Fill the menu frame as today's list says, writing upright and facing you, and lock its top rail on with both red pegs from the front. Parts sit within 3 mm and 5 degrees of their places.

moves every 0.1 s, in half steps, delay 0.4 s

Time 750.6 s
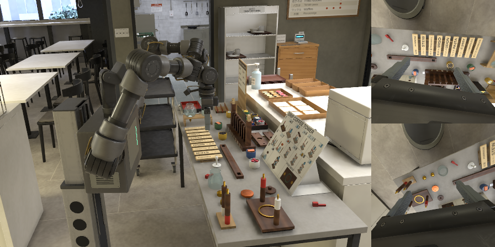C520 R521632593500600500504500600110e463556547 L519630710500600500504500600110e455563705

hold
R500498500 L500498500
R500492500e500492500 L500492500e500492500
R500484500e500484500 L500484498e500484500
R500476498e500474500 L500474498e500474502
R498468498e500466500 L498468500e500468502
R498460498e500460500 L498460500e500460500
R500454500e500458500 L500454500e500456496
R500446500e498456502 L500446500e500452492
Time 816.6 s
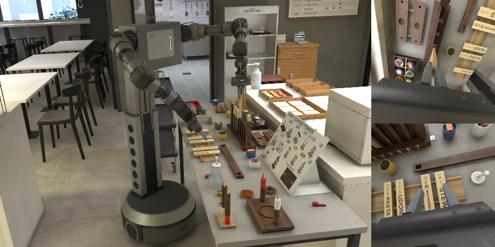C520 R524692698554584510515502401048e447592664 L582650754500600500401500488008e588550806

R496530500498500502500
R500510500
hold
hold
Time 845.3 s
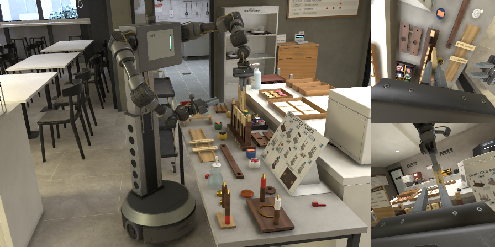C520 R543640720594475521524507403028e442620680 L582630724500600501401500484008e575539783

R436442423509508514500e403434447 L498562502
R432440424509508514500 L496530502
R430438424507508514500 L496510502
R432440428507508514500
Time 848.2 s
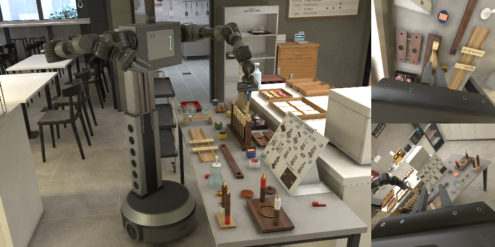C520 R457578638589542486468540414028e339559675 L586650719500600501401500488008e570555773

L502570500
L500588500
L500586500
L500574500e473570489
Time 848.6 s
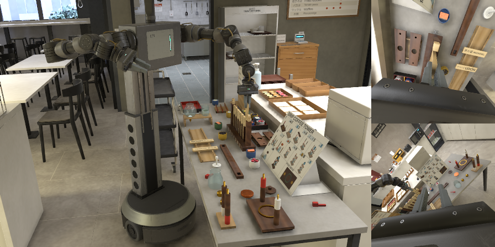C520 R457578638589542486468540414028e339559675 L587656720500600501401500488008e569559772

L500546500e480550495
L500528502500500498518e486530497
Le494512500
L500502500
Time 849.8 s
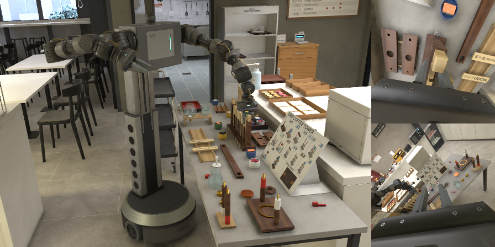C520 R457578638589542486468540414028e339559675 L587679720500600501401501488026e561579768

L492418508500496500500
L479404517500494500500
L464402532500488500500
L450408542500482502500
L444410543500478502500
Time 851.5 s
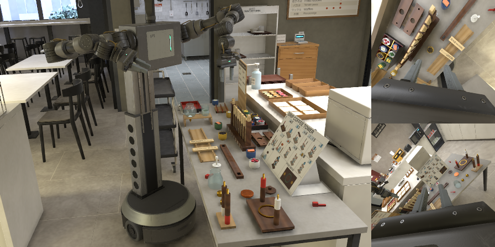C520 R457578638590542486468540414028e339559675 L558616739501600500416501446056e576525793

L467406524502466502500e460426538
L475426519502472502500e469448528
L483446513502482502500
L492472506502490502500
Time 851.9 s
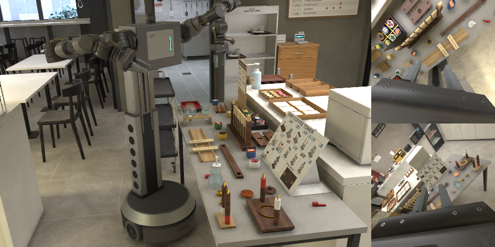C520 R457578638590542486468540414028e339559675 L548595745501600500430501428056e570508800

hold
L502500500500500500500
L502500500
hold
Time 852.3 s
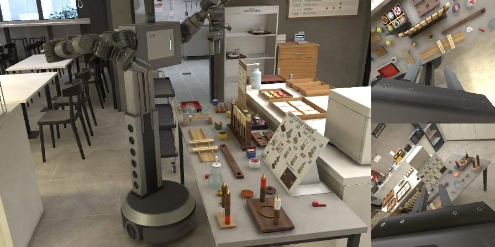C520 R457578638590542486468540414028e339559675 L543579749500600500445500416056e564496807

hold
B500500496
B500500486
B500500471
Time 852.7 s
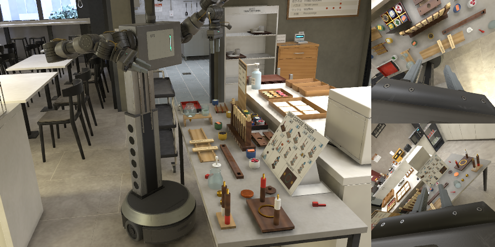C520 R457578638589542486468540414028e339559675 L543578749500600500447500415056e564496807

R496500500 L498500498 B499500456
R492500500 B499500444
R490500499500502498500 L492498498 B499500435
B499500429
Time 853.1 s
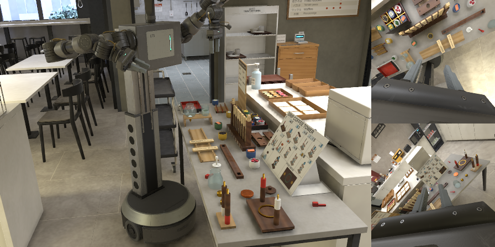C520 R455578638589542485466540415028e337559677 L542578748500600500445500416056e564496805

B499500427
B499500427
B500500432
B500500441
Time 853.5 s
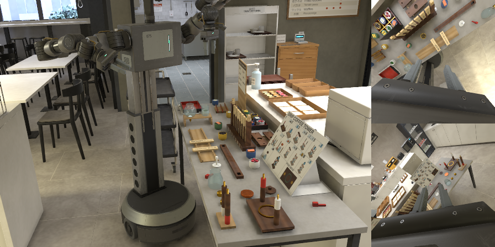C520 R428578637586542471453540421028e319560695 L532578732500600500433500426056e563496786

B499500451
B499500465
R506498502 L504500502 B500500479
B502500491
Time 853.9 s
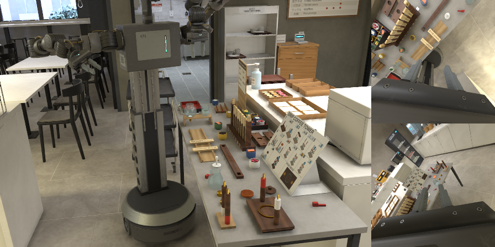C520 R393578644578542453437540433028e299560724 L515578715500600500419500442056e556496760

R508498498500498502500 L508502502 B508500491
R506500496 B519500482
L500502494 B531499468
R497508488 B541498457
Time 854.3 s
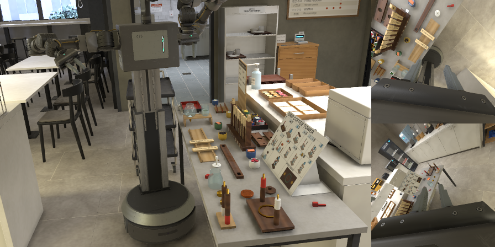C520 R375578650572542444430541441028e291560740 L504578707501600500413501451056e551496747

R493508488 B551498447
R492506492 L495502490 B557497443
B562496436
R500498502500502500500 B565496432
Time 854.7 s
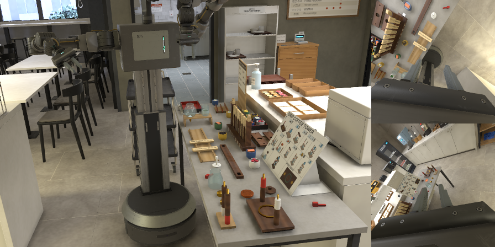C520 R371577648569542441427539444028e290559741 L502578698500600500410500456056e550496735

B568496431
L496500498 B566496433
B562496435
B557497441
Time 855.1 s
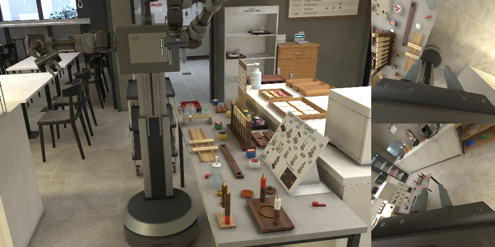C520 R349578638558542430419540457028e286559745 L487578664500600500404500472056e541496693

B551497448
B542498456
R504496506 L506496508 B532498466
B521499479
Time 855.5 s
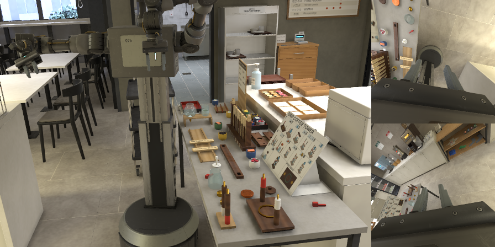C520 R323578632541543419412540476028e283560749 L463579628500600501400500493056e522496647

R506496504 B511499491
R508496502 L508498506 B506499502
B510499511
R504498502 B519500521
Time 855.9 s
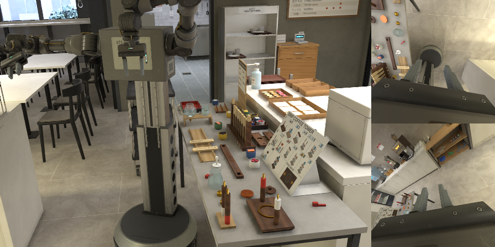C520 R304578631530542415409540488028e281559753 L443579609501600501400501506056e504496619

R498504492500498500500 B529500532
L497506484 B538501543
R499506480 B545502551
B553503560
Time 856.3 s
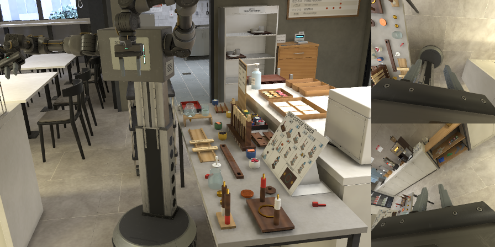C520 R304578628530542414409540488028e280559749 L442578606500600500400500507056e503496614

L508502498 B558503564
R508496500 B562504570
B566505575
L502500496500498500500 B569505577
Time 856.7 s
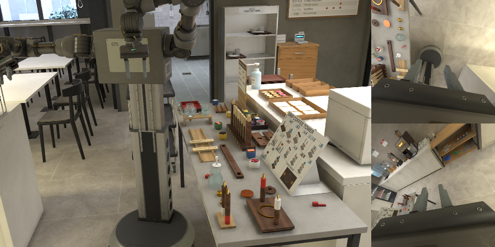C520 R310578598540542418411540477028e274559716 L451578592501600500400501496056e511496607

B571505576
B572506577
B571506577
B568505572
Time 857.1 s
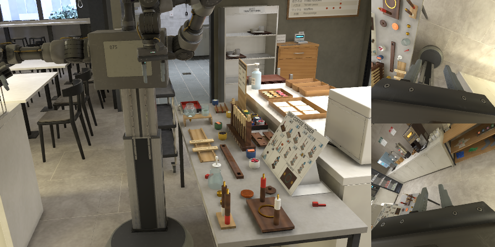C520 R333578550555542428418540460028e274559658 L472578572500600500403500476056e527496598

L506500506 B563505566
B560505563
B552504555
B547503547
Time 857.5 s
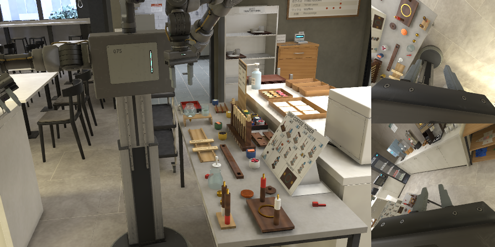C520 R369578499570542443429540442028e287559591 L499578552501600501412501453056e548496592

R496498506 B540503540
R496498506 B531502531
B522502521
R494496508 L496496506 B513501511
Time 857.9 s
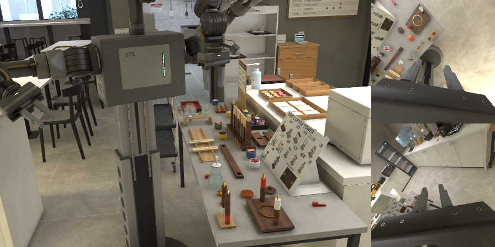C520 R409578465580542457441540430028e310559540 L527579542500600501422501437056e565496590

R490496507 L492496506498502500500 B505501506
B500501507
B499501515
B500501525
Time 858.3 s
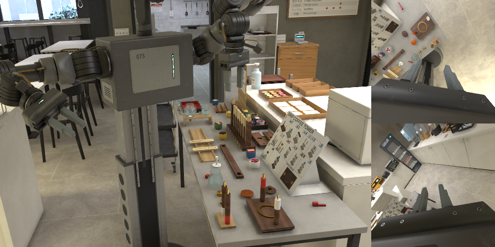C520 R434578449584543466449540424028e327559513 L543579538500600501429500430056e576496590

B500501532
R512500499 B500501538
B500501545
L500498504 B500501551
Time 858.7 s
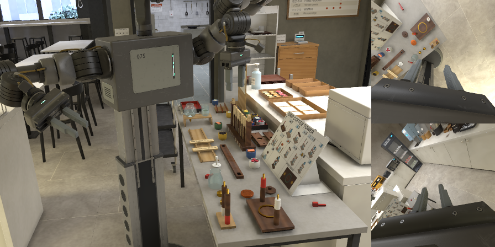C520 R434578449585542467450540423028e328559511 L542578539500600500430500429056e576496591

B500501557
R500498502 B500501562
B499501569
B499501573
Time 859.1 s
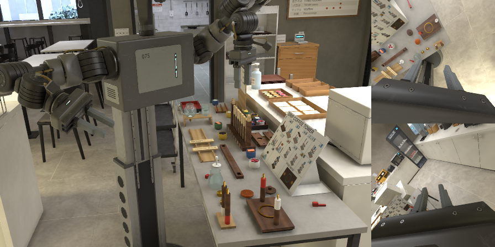C520 R454578448588542477459540418028e340559498 L551579549500600500438500422056e578496605

L502500502 B500501577
L500500504500498500500 B500501581
B499501581
R500500502 B499501582
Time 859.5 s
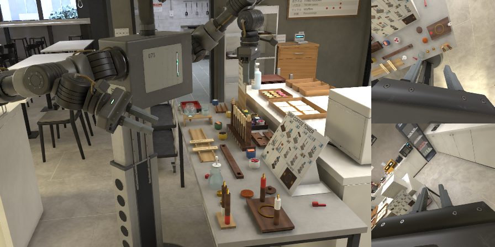C520 R483578450590542493474540412028e363559479 L560578568500600500453500412056e577496628

B499501585
B499502584
B499502584
B499502581
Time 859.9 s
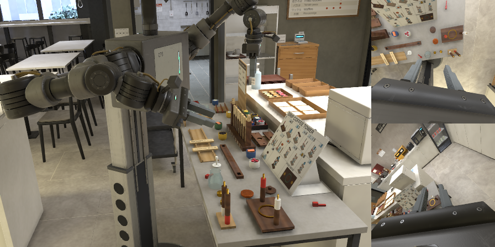C520 R521578462590542514496540408028e397559461 L568578595500600500476500403056e570496656

B499502579
B499502577
B499502573
B498502569
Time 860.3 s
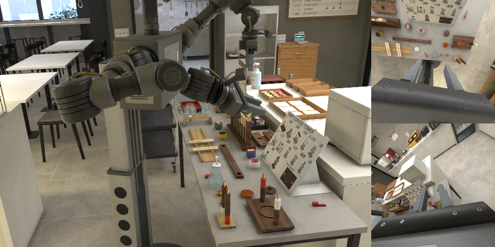C520 R557578484583542536519540410028e437559452 L569578624500600500501500400056e556496684

B498502564
B499502558
R496498498 L498498498 B499502553
B499502544
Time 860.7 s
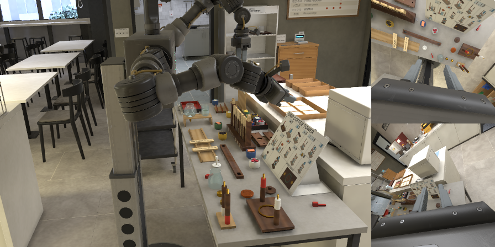C520 R583578511573542554539540417028e474559452 L563578650500600500524500403056e537496706

B499502537
B499502531
R498500498 L500500498 B499502522
B499502515
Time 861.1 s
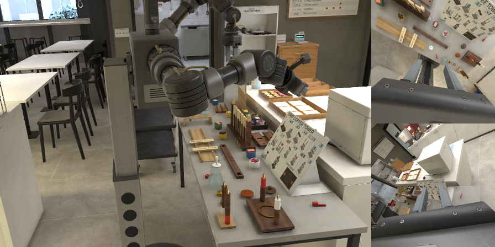C520 R599578535562542566553540425028e502559458 L555578668500600500541500409056e519496719

R498500496 L500500498500502500500
hold
hold
hold
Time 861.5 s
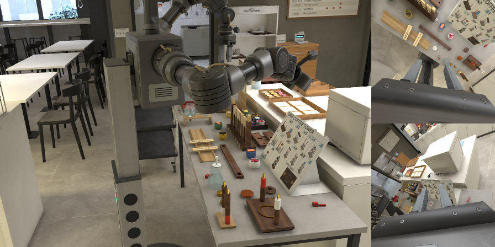C520 R605578549556542572560540430028e516559463 L549578677500600500549500413056e508496724

L500500500
hold
hold
R500502500 L500502500 B500500500
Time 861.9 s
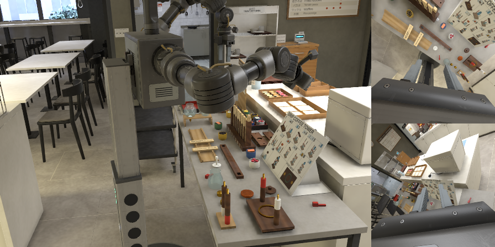C520 R606578550555542572560540431028e517559464 L548578678500600500549500413056e507496725

R500512500e500512500 L500512500e500512500
R500526500e500528500 L500526500e500526500
R500540500e500540500 L500540500e500540500
R500550500e498544500 L500550500e502548502
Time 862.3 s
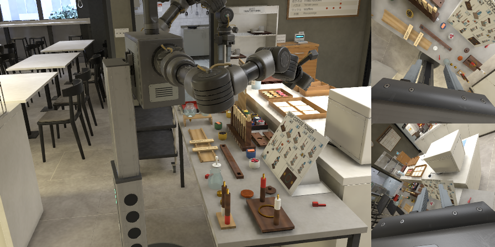C520 R606578550555542572560540431028e517559464 L548578678500600500549500413056e507496724

R500556500e498546500 L500556502e504552502
R500548500e500546500 L500550502e502548502
R500542500e500544500 L500542500e500542500
R498542500e500542500 L498540500e500542500
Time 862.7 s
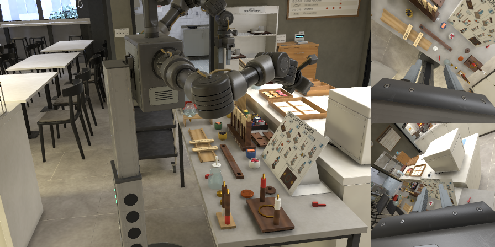C520 R606583550555542572560540431028e517564464 L548583678500600500549500413056e507501724

R498542500e500542500 L498542500e500542500
R500540500e500542500 L500542500e500542500
R500542502e500542500 L500542500e500542500
R500542502e500542500 L500540500e500542500
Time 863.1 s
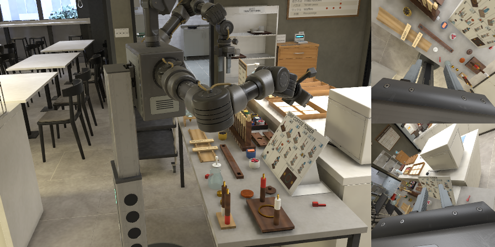C520 R606594550555542572560540431028e516575464 L548595678500600500549500413056e508513725

R500542500e500542500 L500542500e500542500
R500538500e500542500 L500538500e498540500
R500528500e502540500 L500530500e494536498
R498516500e502528500 L500516500e494522498
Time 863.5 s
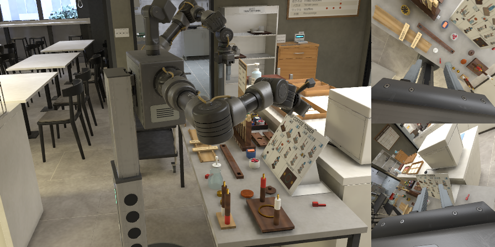C520 R606602550555542572560540431028e516582464 L548602678500600500549500413056e508519725

hold
hold
hold
hold
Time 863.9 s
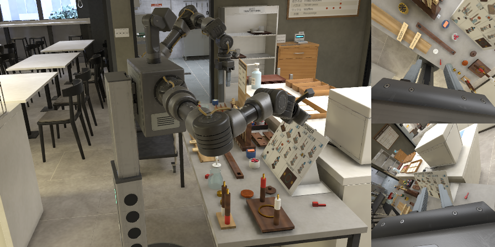C520 R606610550555542572560540431028e517591464 L548610678500600500549500413056e508528725

hold
R506524502496504506500 L502526498500492500500
R510550505489506513500 L506554496500482500500
R520578507485510519500 L510584497500470500500
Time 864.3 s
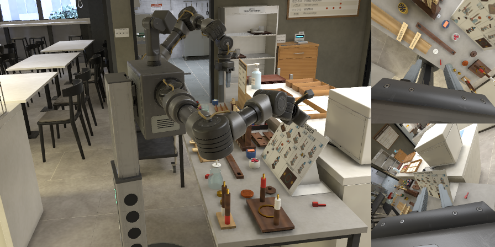C520 R606610550555542572560540431028e517592464 L548611678500600500549500413056e507529724

R528594509481512525500 L514600499500464500500
R534604510479514527500 L512610499500462500500e552566503
R538602510479516527500 L510610497500462500500e548566500
R538602508479516527500 L508610496500460500500e548572498
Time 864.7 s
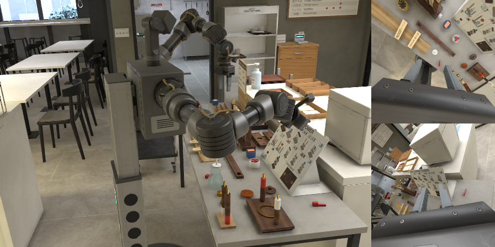C520 R607617550554548569556540428028e519591464 L549618677500600500556500417056e510532725

R540600508479516529500 L508610496500460500500e546580498
R544600510477514529500 L510610497500460498500e542580496
R545600512477514527500 L510610497500460498500
R544596510477514527500 L510606497500460498500
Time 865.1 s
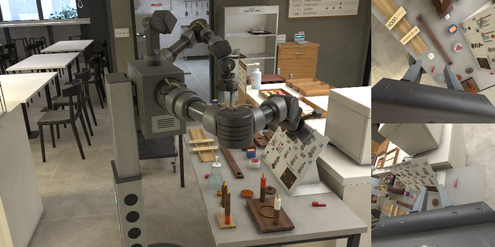C520 R615640552548569553539538416028e536587472 L551643676499600500579501438056e523549725

R540594508479516527500e586502586 L510600497500462500500
R538592510479516527500 L508596496500462500500
R536590510479514527500 L508594494500462498500
R531588512479514527500 L508590494500462498500e517574489
